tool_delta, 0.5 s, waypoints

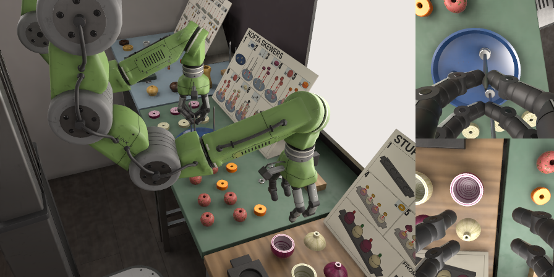R 186 665 641, 0 100 0, -41 0 91, 56, tips 18 -36 147, 18 36 147, -18 36 147, -18 -36 146. L -46 661 1006, 0 100 0, -100 0 -3, 0, tips 19 8 146, 18 -8 146, -18 -5 146, -18 6 145. Base. Camera 795, 0 59 80, 100 1 0

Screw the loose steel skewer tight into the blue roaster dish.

R500500500t500500500i500500500m500500500r500500500 L510484501499501627499t500485492i500523488m500521488r500480489 B500500500
